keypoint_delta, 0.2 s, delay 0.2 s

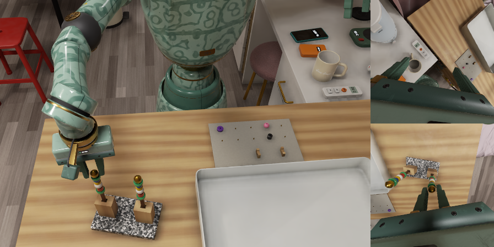R -200 647 401, -2 100 1, -97 -1 -22, 22. L 529 594 939, 10 90 -42, -74 -22 -63, 110. Base. Camera 874, 0 77 64, 100 0 0

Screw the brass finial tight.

R501500501494500498505500501 L500500500 B500500500
